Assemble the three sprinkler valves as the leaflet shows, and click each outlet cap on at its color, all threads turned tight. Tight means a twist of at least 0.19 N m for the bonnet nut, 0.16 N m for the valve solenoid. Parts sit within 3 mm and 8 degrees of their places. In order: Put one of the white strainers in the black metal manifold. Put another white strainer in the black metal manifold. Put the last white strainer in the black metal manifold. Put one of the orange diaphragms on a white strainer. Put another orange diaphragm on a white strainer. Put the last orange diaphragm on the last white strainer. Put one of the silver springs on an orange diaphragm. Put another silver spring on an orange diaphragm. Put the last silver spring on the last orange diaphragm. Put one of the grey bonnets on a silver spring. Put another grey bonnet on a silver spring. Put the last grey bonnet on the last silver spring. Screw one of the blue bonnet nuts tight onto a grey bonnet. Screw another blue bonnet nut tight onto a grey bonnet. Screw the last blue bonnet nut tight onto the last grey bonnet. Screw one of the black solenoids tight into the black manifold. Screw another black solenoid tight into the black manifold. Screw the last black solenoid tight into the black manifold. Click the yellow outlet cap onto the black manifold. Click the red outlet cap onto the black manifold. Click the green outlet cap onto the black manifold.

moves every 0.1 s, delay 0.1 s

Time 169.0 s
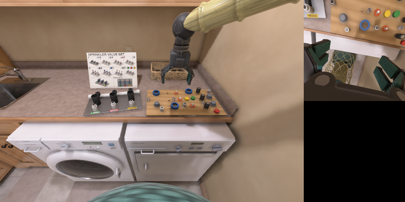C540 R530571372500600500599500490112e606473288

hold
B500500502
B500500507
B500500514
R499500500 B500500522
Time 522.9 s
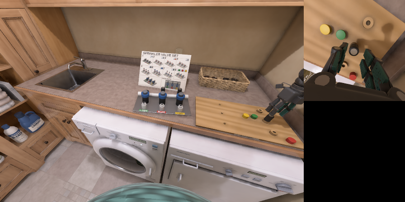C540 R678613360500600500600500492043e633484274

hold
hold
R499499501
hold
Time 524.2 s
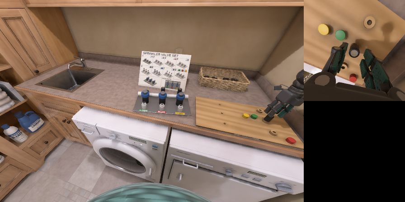C540 R677616361499600500600501492043e634485276

R499512499
R499507500
R499502500
hold
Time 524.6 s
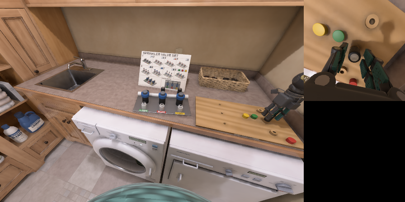C540 R677622361499600500600501492043e635487278

R499499500500500500460
R499500500500500500460
R499500500500500500460
R499499499500500500472
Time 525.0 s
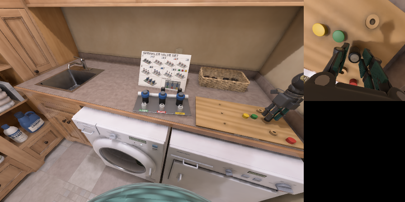C540 R677622361499600500600501492027e635487278

hold
R500499500
hold
hold
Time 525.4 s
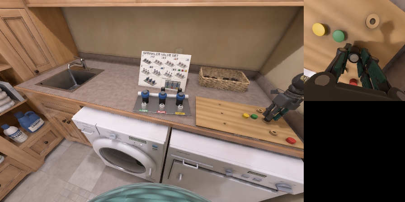C540 R677622361499600500600501492027e635487278

hold
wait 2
R499493500
R499486500
R499483499
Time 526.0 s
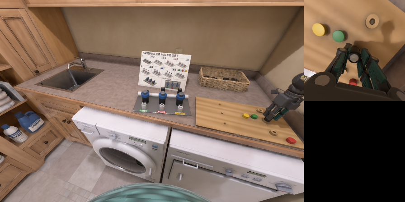C540 R677620361499600500600501492027e634486277

R498484500500499499500
R493488502500496500500
R485491506500492500500
R474491510500485500500
